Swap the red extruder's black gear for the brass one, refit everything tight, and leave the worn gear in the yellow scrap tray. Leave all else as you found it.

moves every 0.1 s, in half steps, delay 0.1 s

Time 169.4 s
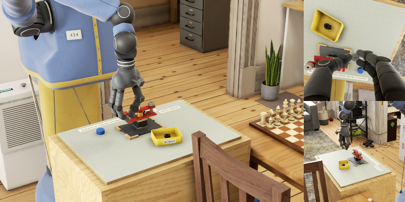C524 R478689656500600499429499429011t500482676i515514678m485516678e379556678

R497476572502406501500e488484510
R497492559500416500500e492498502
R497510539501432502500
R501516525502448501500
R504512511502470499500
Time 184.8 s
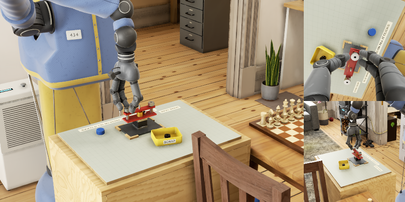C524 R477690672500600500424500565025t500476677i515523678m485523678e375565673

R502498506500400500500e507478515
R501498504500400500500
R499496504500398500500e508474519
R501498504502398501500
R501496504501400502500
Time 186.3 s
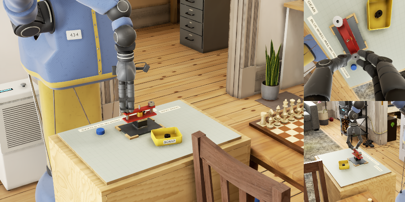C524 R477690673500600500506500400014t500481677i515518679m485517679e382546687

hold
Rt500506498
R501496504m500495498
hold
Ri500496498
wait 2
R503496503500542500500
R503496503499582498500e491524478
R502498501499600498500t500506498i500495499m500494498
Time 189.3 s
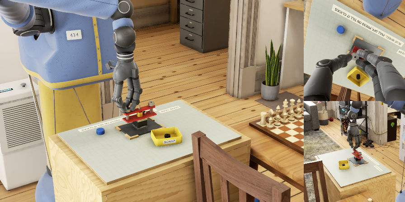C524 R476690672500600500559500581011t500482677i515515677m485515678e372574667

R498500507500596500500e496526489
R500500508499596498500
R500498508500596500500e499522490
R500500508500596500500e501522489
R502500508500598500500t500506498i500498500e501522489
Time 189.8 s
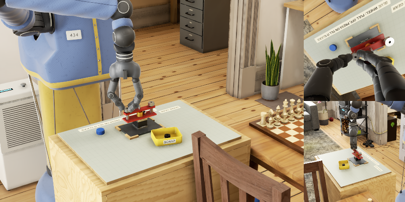C524 R476690672500600500600500496010t500484676i515515677m485516678e371580664

R502500508500596500500t500502500i500499500m500498500e499524490
R502500508499596498500t500499500i500501500m500501500e499524490
R504500505498572499500t500497500i500502500m500502500
R501500504500534500500t500496500i500503500m500503500
Rt500495500i500505500m500504500
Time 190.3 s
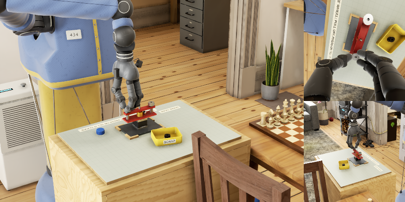C524 R476690673500600499569499427014t500481676i515517677m485518678e371584662

R501498504t500495500i500507500m500505499
Ri500507501
Ri500502501m500502500
R501498502500474500500
R500498500500436500500
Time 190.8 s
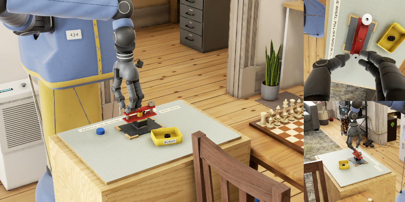C524 R476690673500600500570500428025t500476676i515524678m485523678e371584662

R500496500500412500500e498484507
R500496500501404502500
R501496502499404502500
R500498500500404500500e500484508
R500498500500402500500
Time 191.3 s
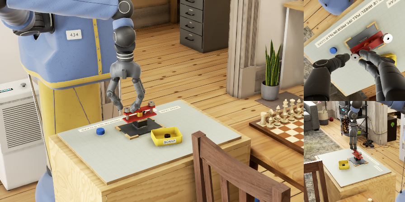C524 R476690673500600500600500502025t500476676i515523678m485523678e371581664

R502496499500402500500
R502498501501404502500e504484507
R502498501501404502500
R503496503500402500500e505480511
R502498501500404500500
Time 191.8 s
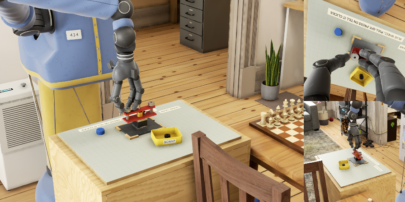C524 R476690672500600500561500579025t500476676i515523678m485523678e372575666

R502498501500404500500e505482511
R502498501501402502500
R503496503500398500500
R503498503500398500500e506478513
R503496503500400500500
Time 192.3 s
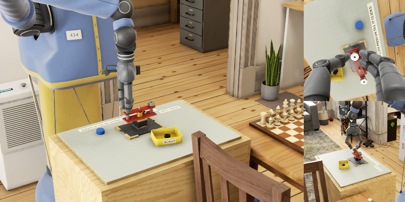C524 R477690672500600500474500597025t500476676i515523678m485523678e373570670

R504496505501400502500
R502498506501398502500e508478514
R501498504500400500500
R502496506500400500500e507476515
R502498506500398500500
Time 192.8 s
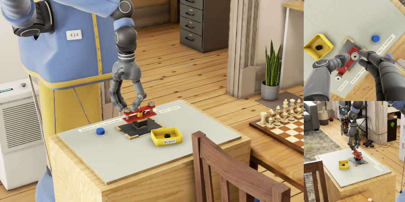C524 R477690673500600500407500537025t500476676i515523678m485523678e376562674

R501496504500400500500e510476518
R499498504500400500500
R499496504501400502500
R499496504501400502500e512476519
R499498504501398502500
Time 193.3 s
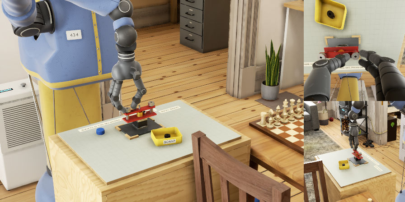C524 R477690673500600500415499447025t500476676i515523678m485523678e378555679

R499496504500400500500e508474520
R499498502502400499500t500505500i500495500m500495500
R497498503502400501500
R499498502501412502500t500505500i500495500m500495500e513478521
R499496502500448500500t500505500i500499500m500494500
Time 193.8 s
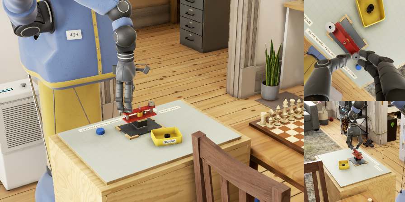C524 R477690674500600500491500400018t500480676i515520678m485520678e381548685

R501496504t500505500m500495500
Rt500505500i500501500m500499500
Rt500501499i500497499m500497498
R501498504500512500500t500504498i500494498m500494498
R503498503500550500500
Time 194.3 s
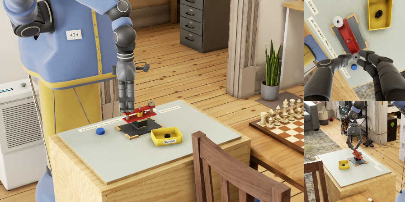C524 R477690674500600500506500400013t500483677i515520678m485518679e382546687

R502498501498584501500t500505498m500493498
R502498501498600499500t500505498i500495499e490530474
R503498503499602498500t500506497m500493497
R502498501500600500500t500507497i500495498
R502498501500600500500i500494498e495530476
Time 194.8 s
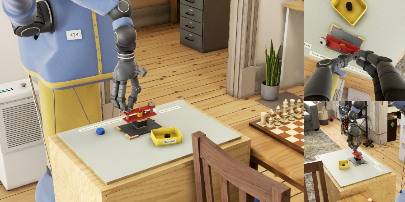C524 R477690673500600500432500426011t500484676i515518678m485516678e379552682

R501498502498602501500
R501498502498602501500
R500500500499600498500e491532478
R500498500499600498500
R499498502500602500500m500496499
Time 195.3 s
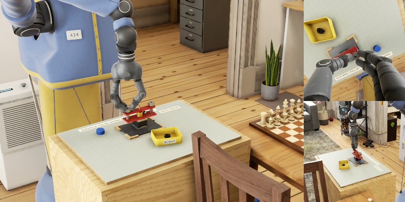C524 R477690673501600500401501510010t500483676i515516678m485515677e376559676

R499500502500602500500e496530480
R499500502498600501500t500504499i500499500m500500501
R497500503498600501500
R497500503500600500500e494530481
R496500501500602500500t500506498
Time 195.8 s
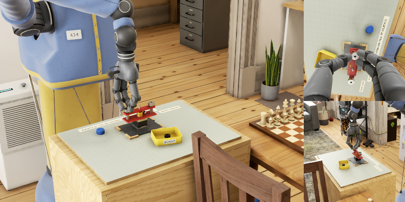C524 R477689672500600499449501586010t500482677i515516678m485514678e374566672

R497500503500602500500
R497500503500600500500e493528485
R495500506500600500500
R495500506500598500500e496524487
R497500505500596500500
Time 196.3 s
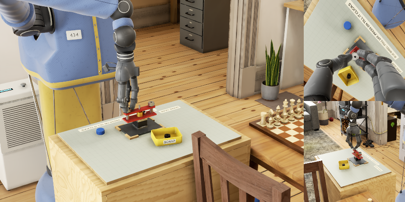C524 R476689672500600500530500595010t500483677i515516678m485515678e372572668

R498500507500596500500
R498502507500596500500e498526488
R500502508500598500500
R500500508500598500500m500497498
R500500508500596500500e499524490
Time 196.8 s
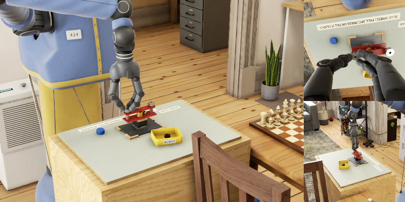C524 R476689672500600500596500527010t500484676i515516678m485516678e371578665

R502500508500596500500e500518492
R502500508500596500500t500503499m500498500e501520491
R502500506500596500500t500501500i500499500m500499500e499524490
R504500505499594498500t500499500i500501500m500501500
R502500506500564500500t500497500i500503500m500502500
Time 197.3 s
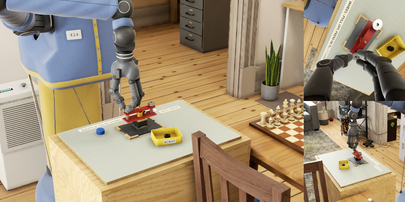C524 R476689673500600500582500442010t500484676i515516678m485517678e371583663

R501500504500526500500t500496500i500504500m500504500
Rt500494500i500506500m500505500
Rt500494500i500506500m500506500
R501498504500500500500t500496500i500503500m500503500
R501498504500498500500
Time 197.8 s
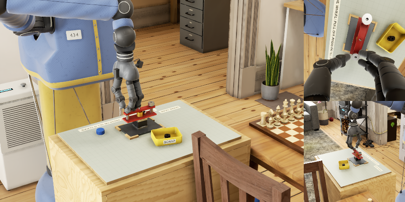C524 R476690673500600500569500427024t500477676i515522678m485523678e371585662

R501498502500468500500e499492502
R500498500500430500500
R501496502500408500500
R498498501501404502500e502484508
R500496500501404502500
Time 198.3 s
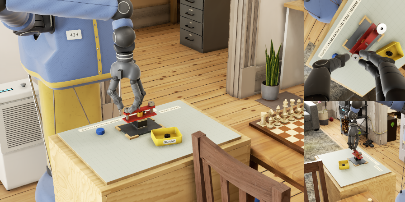C524 R476690673500600500592500462025t500476676i515523678m485523678e371583663

R502496501500404500500
R502498499500404500500e500484506
R502498499500402500500
R502496501500402500500
R501498502501404502500e505482509
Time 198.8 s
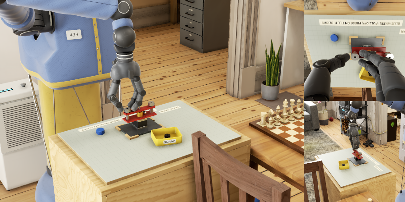C524 R476690672500600500583500556025t500476676i515523678m485523678e371577665

R502498501500404500500
R503496503500404500500e505480511
R503496503500402500500
R502498501498400501500e508480512
R503498503500400500500
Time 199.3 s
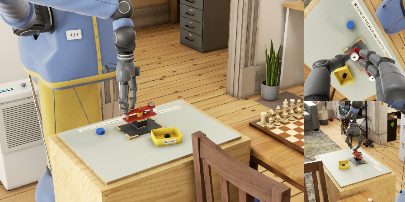C524 R476690672500600500507500600025t500476676i515523678m485523678e373572668

R503496503501400502500e508478514
R503496503501400502500
R503496503500400500500e508476514
R502498506500400500500
R501498504500398500500
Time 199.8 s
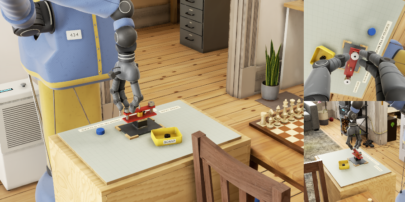C524 R477690672500600500425500566025t500476676i515523678m485523678e375565672

R502498506500398500500e509478516
R501498504501400502500
R502496506501400502500
R502496506500400500500e507478517
R499498504500398500500
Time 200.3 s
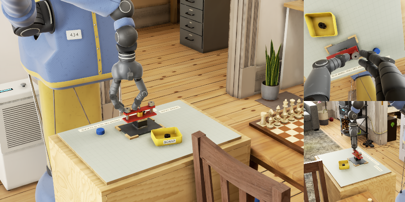C524 R478690673500600500402499478025t500476676i515523678m485523678e378558677

R499496504500398500500e508474520
R497498505502400501500
R499496502501400502500t500501500i500499500m500498500
R499498502500400500500t500505500i500496500m500495500e511476522
R499498502500398500500m500495500
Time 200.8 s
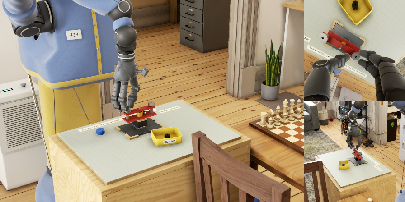C524 R477690673500600500460500409024t500476676i515522678m485522678e380551683

R497496505500418500500t500504500i500496500m500495500
R499496504500456500500t500504500i500495500m500495500
Rt500504500i500501500m500499500
R501498502t500504500i500501500
Rt500499500i500499500m500498499
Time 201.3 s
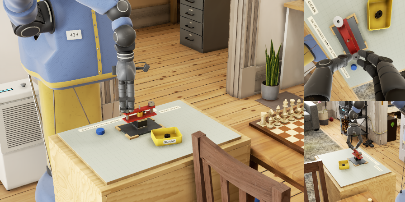C524 R477690674500600499506499400013t500483676i515518678m485518679e381546687

R501498502500520500500t500502499i500495499m500495499
R502498501500558500500t500505498i500493498m500493498
R503498503500588500500t500507497i500493498m500492497e495528476
R503498503500600500500t500507497
R503498503500602500500t500507497
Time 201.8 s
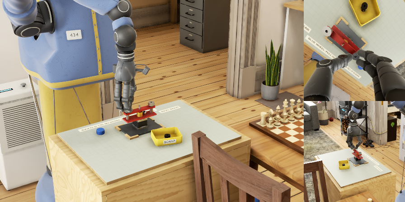C524 R477690673500600500461500408010t500484676i515517678m485516678e380549684

R502498501498602499500t500506498m500495499e492530475
R502500501498600499500t500503499i500497499m500498500
R502500501500600500500m500499500
R502500499500602500500e493532477
R500500500500602500500
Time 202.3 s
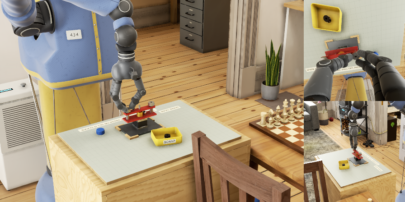C524 R477690673500600500403500477009t500484676i515516678m485514678e377557678

R499500502498600501500e492528480
R498500501498600501500
R498500501498600501500e494528481
R499500502499602498500
R499500502499602498500e492530481
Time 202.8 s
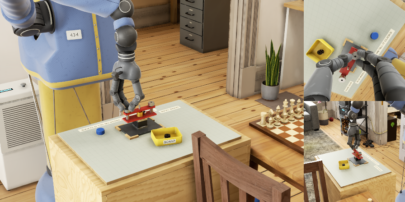C524 R477689672500600500418500557009t500484676i515515677m485514677e375564673

R496500501500600500500
R497500503500600500500
R497500503500602500500m500498500e495528485
R497500505500600500500
R497500505500600500500
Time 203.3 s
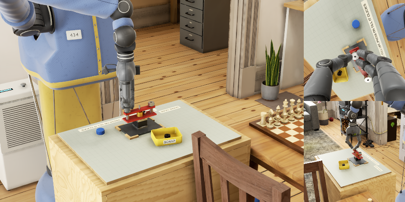C524 R477689672501600500497500600009t500484676i515515677m485514677e372571669

R497502505500598500500e498526486
R497502505500598500500m500499499
R498500507500596500500
R498502507500596500500e498524488
R500502506500596500500
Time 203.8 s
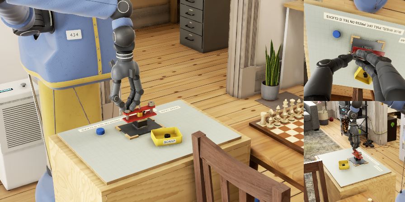C524 R476689672501600500583500556007t500485675i515514677m485514677e371577666

R500502506500596500500
R502502506500596500500e499524490
R502502506500598500500m500497499
R502502506500596500500t500501500m500498500
R502502506500592500500t500499500m500499500e501522491
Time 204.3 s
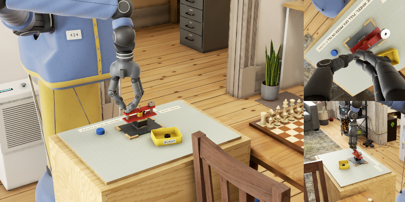C524 R476689673500600500598500480006t500486675i515514677m485515677e371581663

R501502504500588500500t500498500i500502500m500502500e504490505
R502502506500560500500t500497500i500504500m500503500e503476510
R501500504498524501500t500496500i500505500m500503499
Rt500494501i500507501m500505500
R501500502500500500500t500492501i500507501m500505500
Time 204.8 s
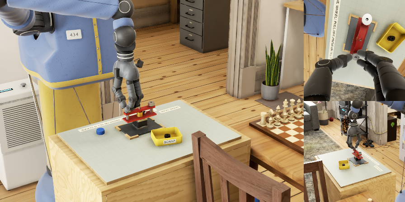C524 R476690673499600500568500427013t500482675i515517677m485518677e372580664

R501498502499498498500t500494501i500504501m500505501
R501496502500468500500i500502501m500502501
R501496502500430500500t500499501e497490505
R501498502500408500500
R501498502500404500500e500484508
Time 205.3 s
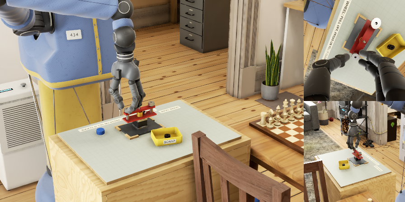C524 R476690673500600500588500453025t500476676i515523678m485523678e371579665

R500500500501404502500
R502500499501404502500e505482509
R500500500500404500500
R501496502500404500500e501482510
R500498500500404500500t500505500i500496500m500495500
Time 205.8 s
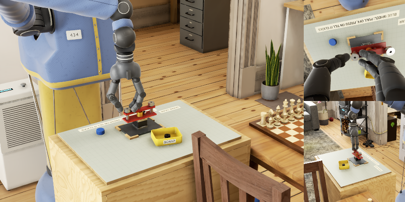C524 R476690672500600500592500540025t500476677i515523678m485523679e372573667

R504498501500404500500i500495500m500494500e507480510
R502500501501406502500t500505500i500495500m500494500
R503498503501438502500t500506500i500495500m500494500
R501498502500476500500t500501500i500495500m500494500
Rt500500499i500495500m500497499
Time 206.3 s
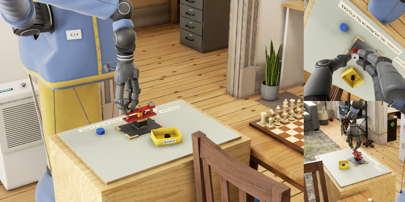C524 R476691672500600500543500590014t500480677i515516678m485516679e374568670

Ri500498500m500499499
Rt500512496i500494497m500491496
Rt500522492i500487494m500484494
Rt500522491i500487494m500483493
Ri500487494
Rt500519491
Rt500519492
hold
R501496504500502500500t500523490i500484493m500481492
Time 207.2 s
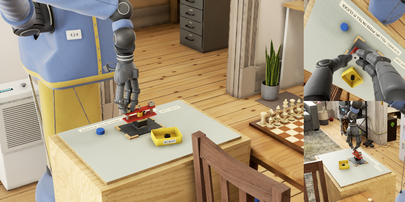C524 R476691672500600500542500591009t500483676i515514678m485515678e373568670

R501496504500522500500t500525488i500482492m500479491
R501496504500544500500t500526487i500481491m500478490e498512494
R499496504500556500500
R500496506500558500500t500524488i500482492m500479491
R500498506500560500500t500520491i500486494m500483493e497516490
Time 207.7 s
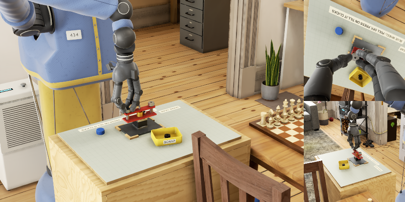C524 R476691672500600500564500576009t500483676i515513677m485515678e373570669

R499496504500560500500t500522489i500485493m500481492
R499496504500560500500t500525488i500483492m500479491
R501498504500558500500t500526487i500482492m500477490
R501498504500544500500
R501498504500530500500e499508496
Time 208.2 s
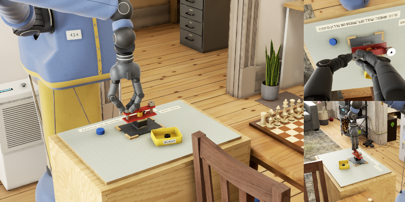C524 R476691672500600500596500529008t500483676i515513677m485515679e372574667

R501498502500498500500
hold
hold
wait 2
Rt500522490i500485493m500480491
R501494502500498500500t500509497i500493498m500491497e499490504
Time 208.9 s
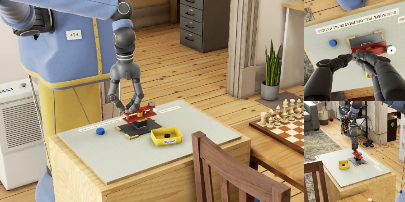C524 R476691672500600500596500527008t500483676i515513677m485515679e372574667

R501480502500478500500t500499500i500501500m500501500e498474513
R497466503500454500500t500498500i500502500m500502500e493468517
R477464501500434500500t500496500i500503500m500503500e471470515
R453476498500420500500t500490500i500511500m500511500e454476512
R434492495500412500500t500488500i500514500m500513499e440484508
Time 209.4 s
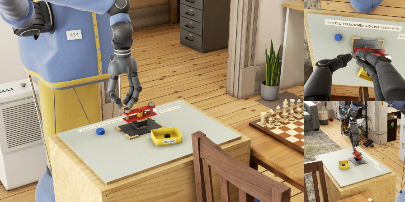C524 R473685672500600500579500561014t500481676i515516678m485518679e370567671

R425504496500408500500m500510499e433490506
R432516496501408502500e442496503
R443526497501406502500e454502501
R456538499501406502500e470508499
R466552500501408502500e483516493
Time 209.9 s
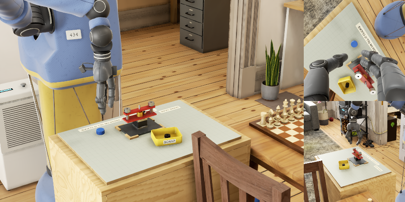C524 R455690670500600500506500600037t500470676i515529678m485529678e354564673

R479556500501418502500e498520488
R492552500500432500500e507520488
R499538504500454500500
R499516504498480501500
R501500504
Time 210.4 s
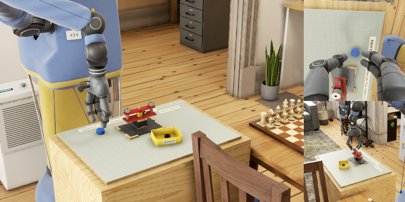C524 R451703670500600500448499586037t500470676i515529678m485529678e354568671

hold
R501496502500500500500
hold
hold
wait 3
R501518504e494534481
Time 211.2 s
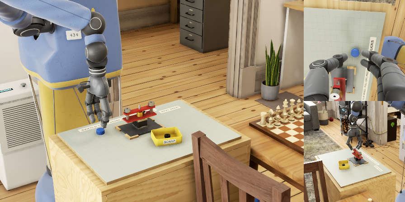C524 R451703670500600500448500585037t500470676i515529678m485529678e354568671

R499536504t500503500i500496500m500496500e490560467
R499544502500500500500t500504500e495556470
R501534502i500496500m500496500
R501518504t500504500i500496500m500496500
Rt500504500i500496500m500496500
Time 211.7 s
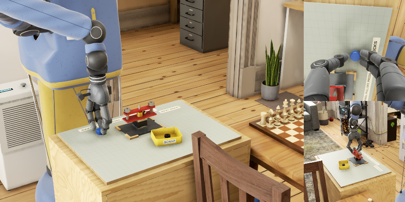C524 R451711670500600500448500585030t500473676i515525678m485526678e354577666

Rt500504500i500496500m500496500
Rt500504500i500496500m500496500
Rt500499500i500501500m500496500
Ri500501500m500499500
Rt500513495i500490496m500491496
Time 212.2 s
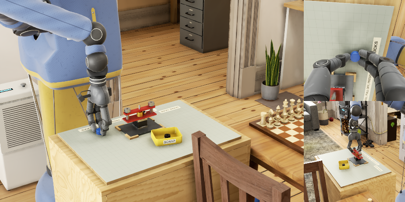C524 R451711670500600500448500585022t500477677i515522678m485521678e354578665

Rt500526489i500480493m500483493
Rt500523491i500482494m500484494
Rt500524489i500480493m500482493
Rt500524489i500480492
Ri500479492m500481493
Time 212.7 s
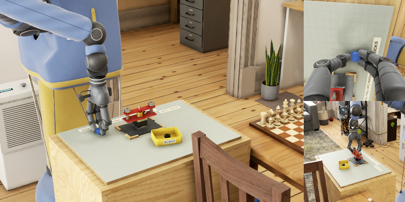C524 R451712670500600500448500585018t500480675i515520678m485519677e354578665

Rt500525488i500479491m500480492
R501494502t500526488i500478491
R501476502t500527487m500479491
R501456502i500477490
R501434504t500528486i500476490m500478491
R506424505e487462521
R519426507t500530485i500474489m500476490e500460521
